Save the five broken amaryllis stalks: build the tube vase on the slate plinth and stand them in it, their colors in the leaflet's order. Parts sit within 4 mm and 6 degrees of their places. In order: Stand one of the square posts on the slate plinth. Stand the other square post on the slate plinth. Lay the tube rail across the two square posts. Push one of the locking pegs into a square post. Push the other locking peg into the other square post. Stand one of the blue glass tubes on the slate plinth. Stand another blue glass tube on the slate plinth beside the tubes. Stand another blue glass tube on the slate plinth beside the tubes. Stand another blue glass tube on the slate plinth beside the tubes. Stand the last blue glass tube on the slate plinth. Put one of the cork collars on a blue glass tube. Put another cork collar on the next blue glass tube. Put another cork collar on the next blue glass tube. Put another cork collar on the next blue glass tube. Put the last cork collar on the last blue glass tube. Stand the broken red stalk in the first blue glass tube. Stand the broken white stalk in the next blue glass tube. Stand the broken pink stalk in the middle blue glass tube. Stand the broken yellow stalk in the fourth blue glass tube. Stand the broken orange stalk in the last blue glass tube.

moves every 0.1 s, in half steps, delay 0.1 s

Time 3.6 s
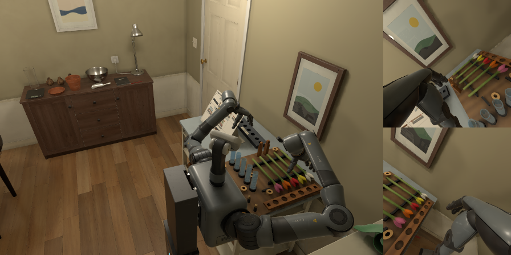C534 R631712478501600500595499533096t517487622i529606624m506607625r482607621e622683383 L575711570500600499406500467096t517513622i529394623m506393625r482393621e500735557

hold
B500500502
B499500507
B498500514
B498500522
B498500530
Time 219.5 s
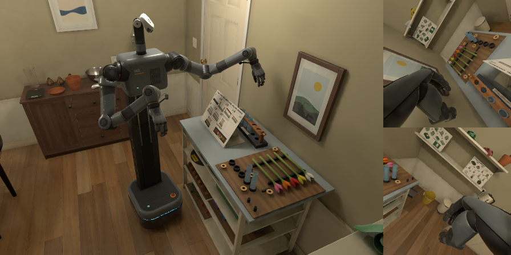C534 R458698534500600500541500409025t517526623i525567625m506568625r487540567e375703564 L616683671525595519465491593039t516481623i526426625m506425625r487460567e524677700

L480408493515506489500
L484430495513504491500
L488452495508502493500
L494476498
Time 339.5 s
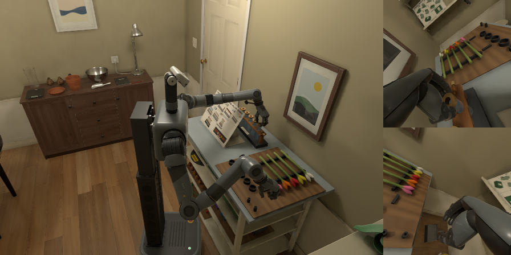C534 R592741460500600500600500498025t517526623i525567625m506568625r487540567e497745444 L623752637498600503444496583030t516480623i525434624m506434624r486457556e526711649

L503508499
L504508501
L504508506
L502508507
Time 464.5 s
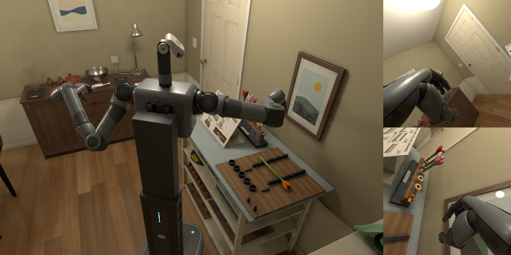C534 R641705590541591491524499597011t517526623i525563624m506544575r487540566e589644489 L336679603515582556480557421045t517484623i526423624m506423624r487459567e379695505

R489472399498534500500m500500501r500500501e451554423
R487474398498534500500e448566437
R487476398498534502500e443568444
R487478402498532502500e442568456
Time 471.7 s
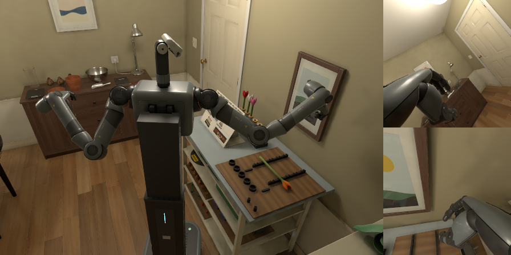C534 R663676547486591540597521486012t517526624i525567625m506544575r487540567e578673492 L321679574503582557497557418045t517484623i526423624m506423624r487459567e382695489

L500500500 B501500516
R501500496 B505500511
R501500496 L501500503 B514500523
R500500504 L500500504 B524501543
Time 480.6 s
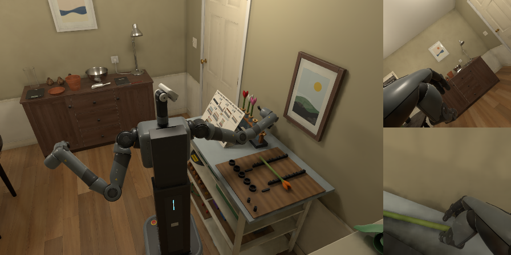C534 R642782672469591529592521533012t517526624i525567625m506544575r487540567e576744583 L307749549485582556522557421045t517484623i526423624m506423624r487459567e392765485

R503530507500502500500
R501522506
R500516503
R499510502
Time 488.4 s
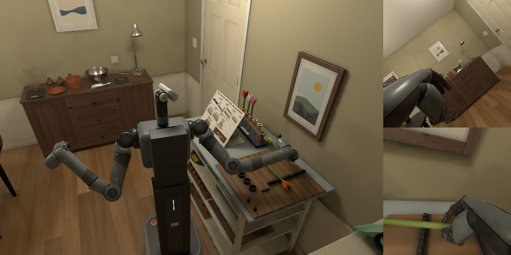C534 R660777572495591541600508495001t517534623i525560624m506544568r487541560e557750521 L307749549485582556522557421045t517484623i526423624m506423624r487459567e392765485

R491514496t500502500i500496499
R491518496
R493518495
R495516497
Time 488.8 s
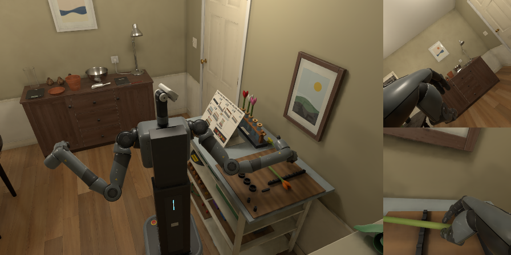C534 R658780571495591541600508495001t517533623i525559624m506544568r487541560e555751520 L307749549485582556522557421045t517484623i526423624m506423624r487459567e392765485

R497512500
R499508502
R500504500
hold
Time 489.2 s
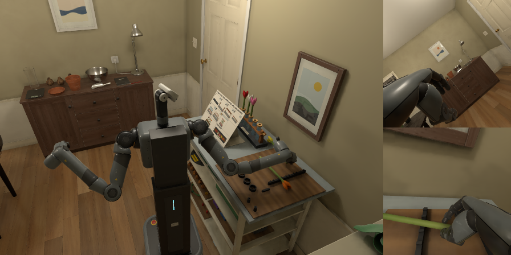C534 R658782571495591541600508495001t517533623i525559624m506544568r487541560e554752520 L307749549485582556522557421045t517484623i526423624m506423624r487459567e392765485

Rt501504499i500498500
hold
hold
Rt500503499
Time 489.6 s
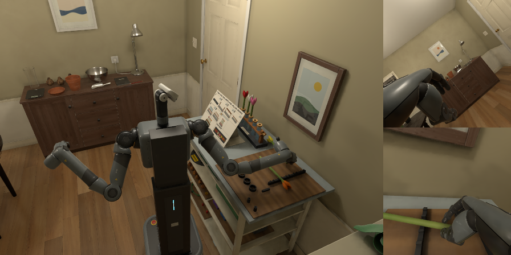C534 R658782571495591541600508495001t517534623i525560625m506544568r487541560e554752520 L307749549485582556522557421045t517484623i526423624m506423624r487459567e392765485

Rt500501500i500499500
Rt500499500i500500499
Rt500498500i500501500
Rt500497500i500502500
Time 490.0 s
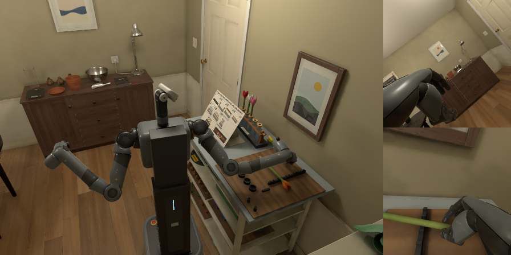C534 R658782571495591541600508495002t517533623i525560624m506544568r487541560e554752520 L307749549485582556522557421045t517484623i526423624m506423624r487459567e392765485

Rt500497500i500503500
Rt500493500i501506500m500500501r500500501
Rm500500504r500499504
Rm500500505r500499505
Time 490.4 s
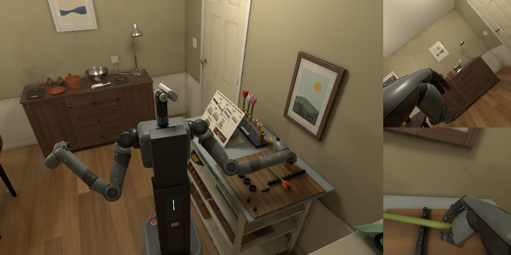C534 R658782571495591541600508495010t517528623i525565625m506544568r487541560e554752520 L307749549485582556522557421045t517484623i526423624m506423624r487459567e392765485

Ri500502500m500500505r500499505
Rr500500503
Rm500500502
hold
Rm500500501r500500501
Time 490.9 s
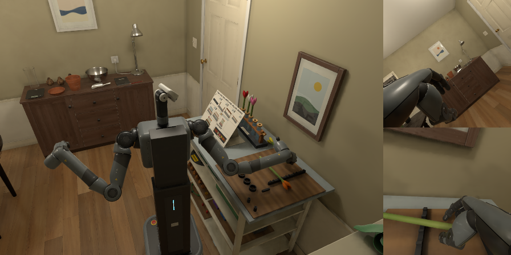C534 R658782571495591541600508495014t516525623i525568625m506544575r487540567e554752520 L307749549485582556522557421045t517484623i526423624m506423624r487459567e392765485

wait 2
R500498500
R501486498
R500472497
R501460496
R502456497e508486499
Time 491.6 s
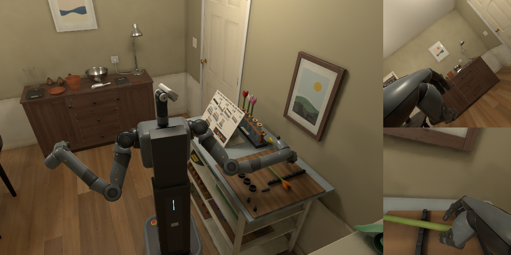C534 R658778571495591541600508495014t516525623i525568625m506544575r487540567e555751519 L307749549485582556522557421045t517484623i526423624m506423624r487459567e392765485

R501462498
R501474498
R501486498
hold
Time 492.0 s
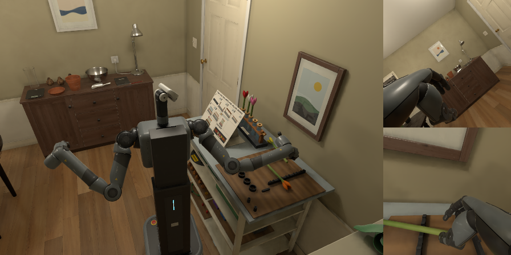C534 R658771570495591541600508495014t516525623i525568625m506544575r487540567e556748519 L307749549485582556521557421045t517484623i526423624m506423624r487459567e392765485

hold
R500500500
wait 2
R497476500
R488452504500498500500
R463436511500490500500e496486485
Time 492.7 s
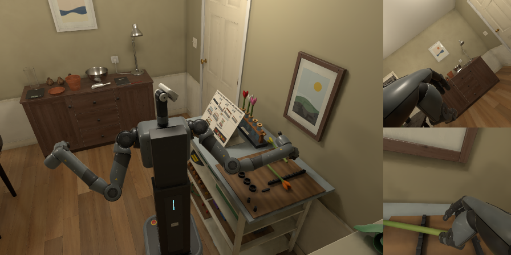C534 R658769570495591541600508495014t516525623i525568625m506544575r487540567e557747518 L307749549485582556522557421045t517484623i526423624m506423624r487459567e392765485

R437434520500482500500e486504488
R418442526500478500500e479518492
R406454530500476500500e471518489
R401460531500472503500e470512484
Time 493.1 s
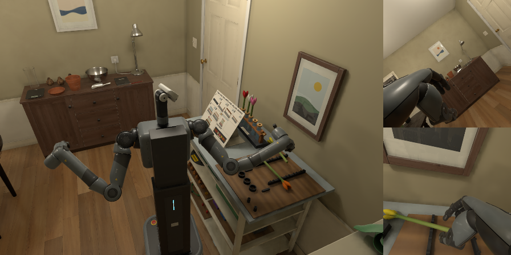C534 R646756574491591540600507506014t516525623i525568625m506544575r487540567e554747515 L307749549485582556522557421045t517484623i526423624m506423624r487459567e392765485

R401462530500472503500e475510487
R401460530500472503500e482524502
R401460530500472503500e485524507
R401460531500472503500e488512499
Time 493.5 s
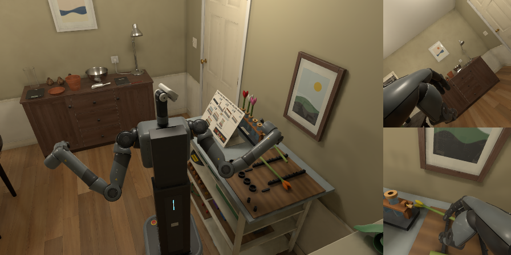C534 R624747580484591537597507525014t516525623i525568625m506544575r487540567e548751513 L307749549485582556522557421045t517484623i526423624m506423624r487459567e392765485

R401460530500472500500e491502496
R401460530499472502500
R401460530500472503500
R406462530500474503500
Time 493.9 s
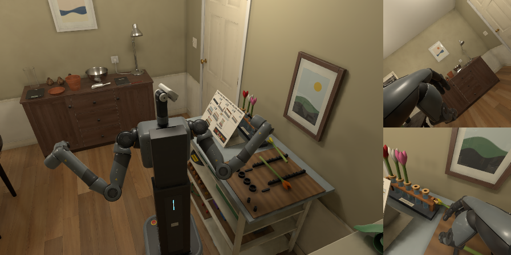C534 R603739586477592533590507543014t517525623i525568625m506544575r487540567e546752513 L307749549485582555522557421045t517484623i526423624m506423624r487459567e392765485

R416466526500476503500
R435474520500482503500
R455482515502488501500e510500507
R478490507502492501500e507502507
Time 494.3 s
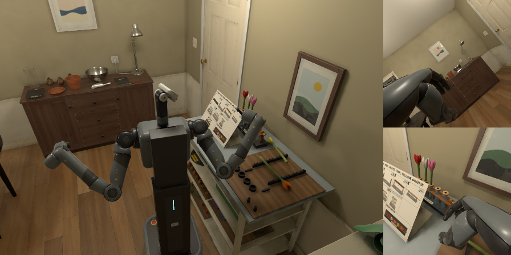C534 R585732591471591528582508557014t517525623i525568625m506544575r487540567e547750512 L307749549485582555522557421045t517484623i526423624m506423624r487459567e392765485

R493496503e504502505
hold
hold
hold
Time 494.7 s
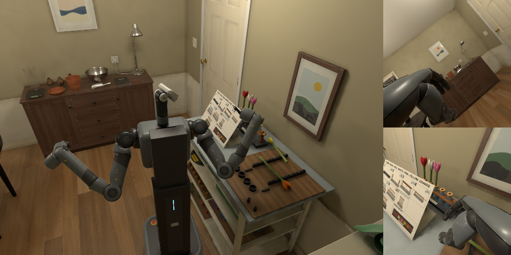C534 R582730592470591528580508560014t517525623i525568625m506544575r487540567e548751513 L307749549485582556521557421045t517484623i526423624m506423624r487459567e392765485

R500492500e500490500 L500492500e500492500
R500478500e500476500 L500478500e500478500
R500462500e502462501 L500462500e498464499
R500452500e506454499 L500452500e497456498
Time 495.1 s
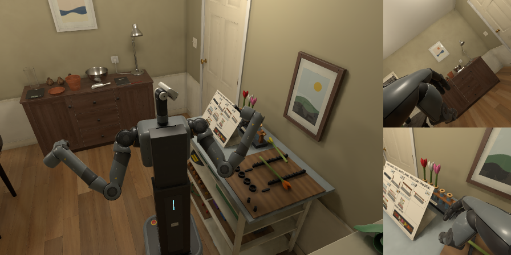C534 R582727592470591528579508560014t517525623i525568625m506544575r487540567e548748513 L307745549485582556522557421045t517484623i526423624m506423624r487459567e392763485

R500452500e506452499 L500452500e497456498
R500458500e503458500 L500456500e497460500
R500462500e500462500 L500460500e499462502
R500462500e499462502 L499462502e502462501
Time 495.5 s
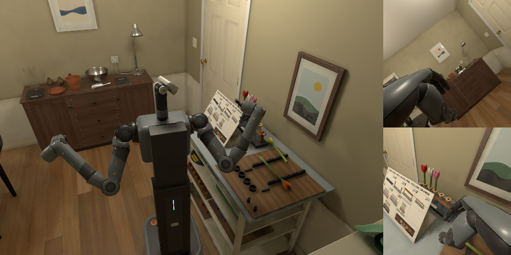C534 R582717592470591528580508560014t517525623i525568625m506544575r487540567e549739513 L307735549485582555522557421045t517484623i526423624m506423624r487459567e391754485

R500460500e500460500 L500462503e502460501
R500458500e502458501 L500460500e500458500
R500458500e502458501 L500458500e500458500
R500464500e497462500 L500462500e502460501
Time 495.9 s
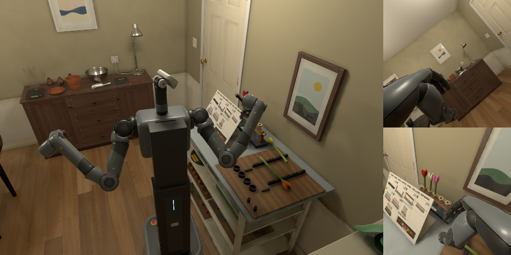C534 R582708592470591528579508560014t517525623i525568625m506544575r487540567e549730513 L307726549485582556522557421045t517484623i526423624m506423624r487459567e391745485

R499474502e490470500 L500474500e506464502
R499488502 L500488500
hold
hold
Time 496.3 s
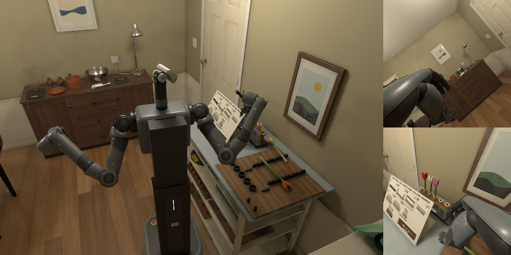C534 R582704592470591528579508560014t517525623i525568625m506544575r487540567e547724513 L307722549485582556522557421045t517484623i526423624m506423624r487459567e392738485

hold
hold
B500500499
B496500493
B490500482
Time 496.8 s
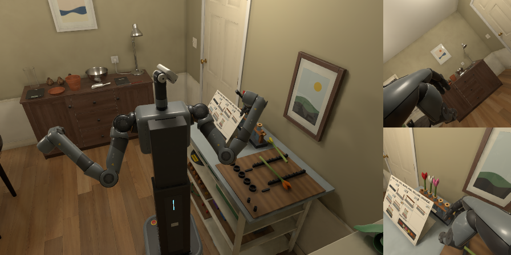C534 R582703592470591528580508560014t517525623i525568625m506544575r487540567e548724513 L307722550485582556521557421045t517484623i526423624m506423624r487459567e392738485

B482501468
R502500489 L502498497 B475501456
B469502446
R501498494500502500500 B463502438
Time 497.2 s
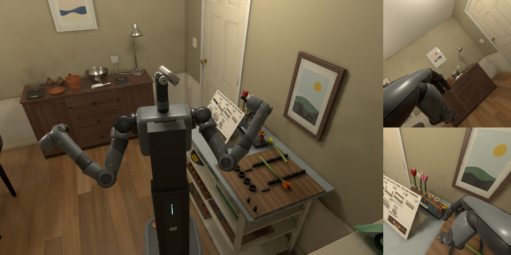C534 R589704572473591531585508552014t517525623i525568625m506544575r487540567e547724499 L311722557491582557514557419045t517484623i526423624m506423624r487459567e390738484

B459503430
R499498497 B456503425
L500500500 B454504422
B453504422
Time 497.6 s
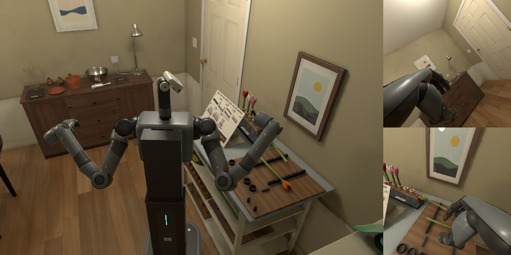C534 R596704526480591536594508532014t517525623i525568625m506544575r487540567e541724466 L322722570503582557496557418045t517484623i526423624m506423624r487459567e383738482

B454504424
B457503429
L498502502 B460503434
B464503441
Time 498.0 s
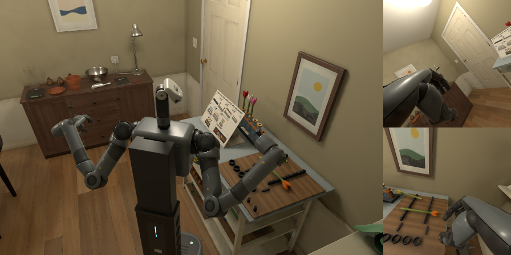C534 R593703476489591540599508510014t517525623i525568625m506544575r487540567e525724430 L336722581516582555478558421045t517484623i526423624m506423624r487459567e376738482

B469502449
R500500504 L498500502 B475502462
L498500502 B483501473
L500500502 B490501485
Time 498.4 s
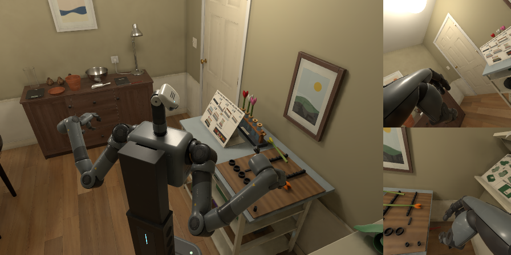C534 R585703445495591541600508495014t517525623i525568625m506544575r487540567e510724408 L346722587524582552467558425045t517484623i526423624m506423624r487459567e371738483

R503500510 L500502504 B497501498
B500501512
R502500504500498500500 L502500502 B501501528
R502500502 L500498498 B500501545
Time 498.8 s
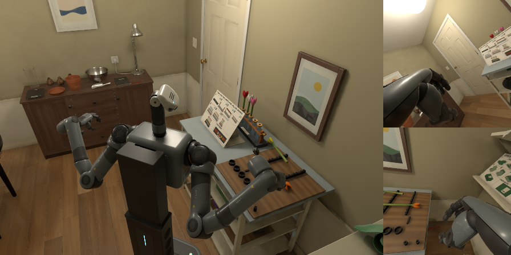C534 R585703446494591541600508496014t517525623i525568625m506544575r487540567e508724405 L344722585523582552467557425045t517484623i526423624m506423624r487459567e370738482

B500501558
L496500496 B500501566
R500500502 B500501569
B500501567
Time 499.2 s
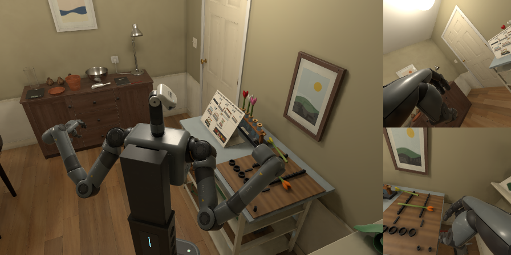C534 R589703469487591539599508515014t517525623i525568625m506544575r487540567e519724414 L327722563514582556481557420045t517484623i526423624m506423624r487459567e370738468

B500501561
B499501550
B499501535
R499500496 L502500501 B500501518
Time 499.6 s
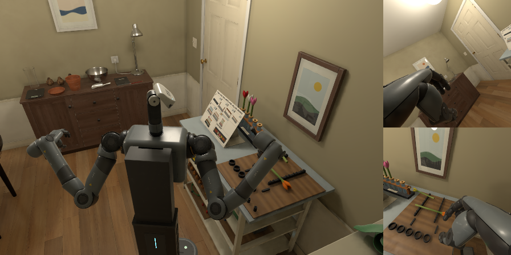C534 R588703492480591536595508531014t517525623i525568625m506544575r487540567e530724427 L314722540504582557495557418045t517484623i526423624m506423624r487459567e374738453

B505501504
R500500500 L503500505 B518501498
R501500504 B533501496
B541500492
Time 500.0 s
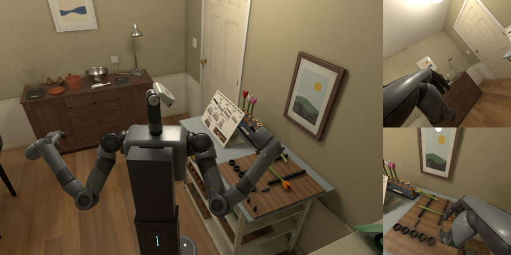C534 R588703499479591536594508534014t517525623i525568625m506544575r487540567e532724433 L313721538502581558498558419045t517484623i526423624m506423624r487459567e375738452

B539500490
B528500491
B512500492
R500498479 L498496480 B501500489
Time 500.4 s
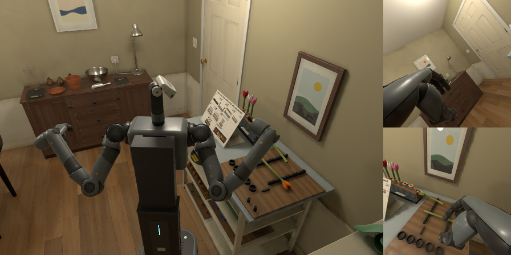C534 R589704517480591535594508533014t517525623i525568625m506544575r487540567e532724449 L314722558503582557497557418045t517484623i526423624m506423624r487459567e376738468

B499500488
B501500485
B503500477
L503502513 B504500469
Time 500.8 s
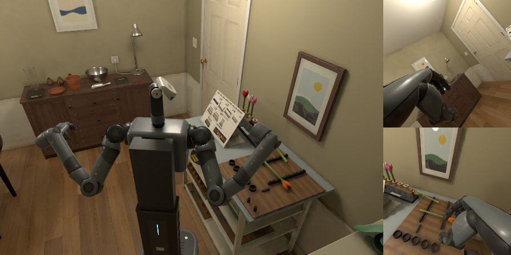C534 R589703508481591537595508529014t517525623i525568625m506544575r487540567e530724446 L316722561505582557493558419045t517484623i526423624m506423624r487459567e374738472

R500500500 L501500504 B504500461
L501498496 B504500455
B505500449
B506499443
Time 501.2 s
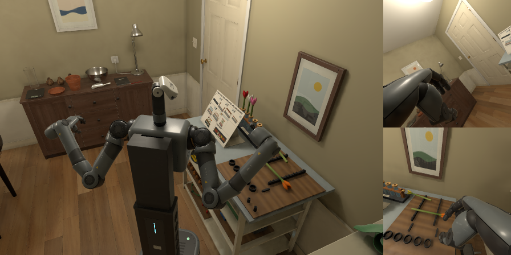C534 R590703494486591539598508518014t517525623i525568625m506544575r487540567e525724440 L326722580512582556484558420045t517484623i526423624m506423624r487459567e372738483

B506499438
B507499433
R500500498500502500500 L500500500 B508499429
B508499424
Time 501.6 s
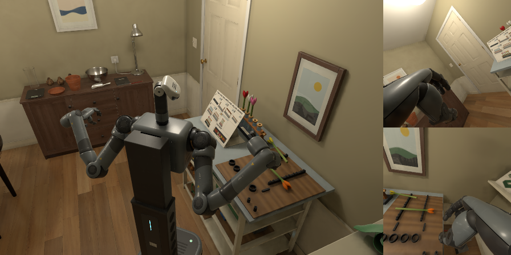C534 R588703473493591541600508499014t517525623i525568625m506544575r487540567e514724432 L344722606522582553469557424045t517484623i526423624m506423624r487459567e372738500

L502500502 B508499421
R500500500 B508499418
B509499416
B509499414
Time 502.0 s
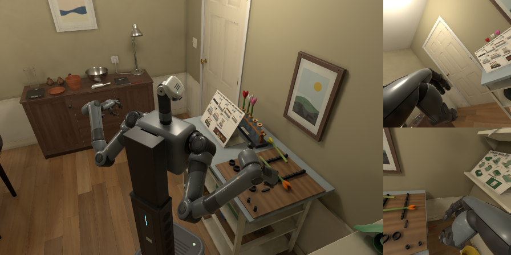C534 R579703446503591541597508475014t517525623i525568625m506544575r487540567e498724424 L373722633534582546452557433045t517484623i526423624m506423624r487459567e375738523

B509499413
B509499412
B509499412
B509499413
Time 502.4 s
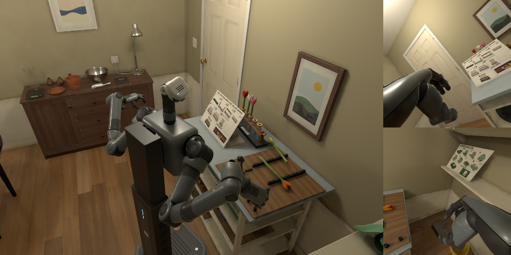C534 R562703420513591539587508452014t517525623i525568625m506544575r487540567e479724420 L411722654545582536437557448045t517484623i526423624m506423624r487459567e385738547

B508499415
B508499416
B508499419
B508499421
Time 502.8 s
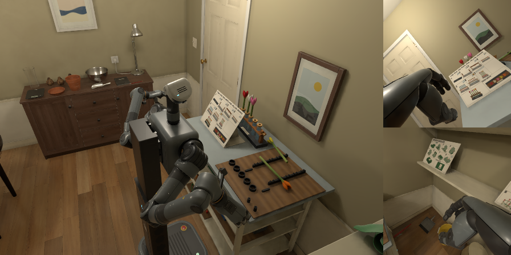C534 R541703400523591534572508431014t517525623i525568625m506544575r487540567e459724420 L452722664552582524426557465045t517484623i526423624m506423624r487459567e400738567

B508499425
B508499429
B507499434
L498498499 B506499439
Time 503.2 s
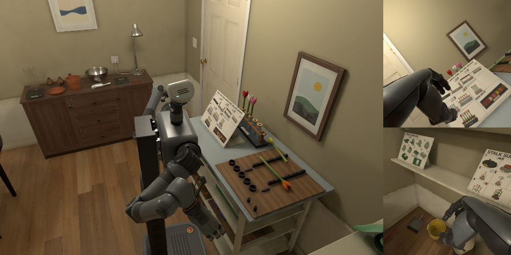C534 R518703387530591529556508417014t517525623i525568625m506544575r487540567e442724425 L489722664556582512420557482045t517484623i526423624m506423624r487459567e418738581

R500500500 B505499444
L497500501 B505499450
B505500456
L500500500 B504500462
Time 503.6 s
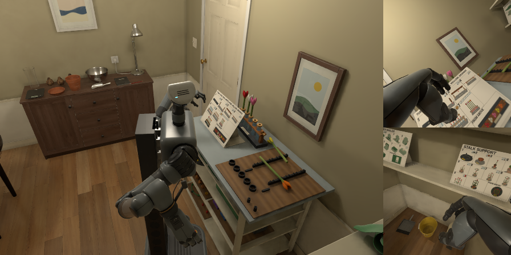C534 R499703381534591523541508409014t517525623i525568625m506544575r487540567e431724431 L516722659557582503418557496045t517484623i526423624m506423624r487459567e433738589

B503500468
R500500500 B503500474
R500500500 B502500481
L497500501 B501500488
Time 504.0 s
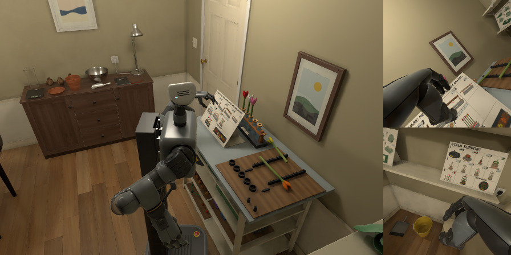C534 R489703379536591520533508406014t517525623i525568625m506544575r487540567e424724436 L531722654557582497418557503045t517484623i526423624m506423624r487459567e443738592

R503500499500498500500
hold
R500500500
hold
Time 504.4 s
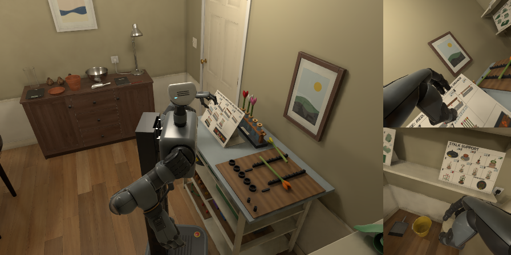C534 R488703379536591520532508406014t517525623i525568625m506544575r487540567e423724436 L533722653557582497418557504045t517484623i526423624m506423624r487459567e445738593

hold
E501500
E511500
E531500
E559500
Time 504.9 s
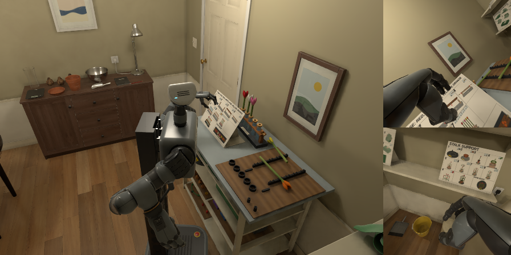C534 R488703379536591520532508406014t517525623i525568625m506544575r487540567e423724436 L533722653557582497418557504045t517484623i526423624m506423624r487459567e445738593

E589500
E616500
E638500
E654500
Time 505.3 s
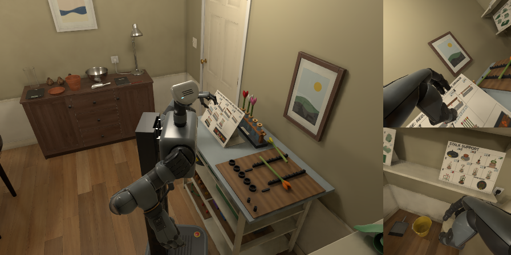C534 R488703379536591520532508406014t517525623i525568625m506544575r487540567e423724436 L533722653557582497418557504045t517484623i526423624m506423624r487459567e445738593

E664500
E668500
E664500
L502500499 E653500
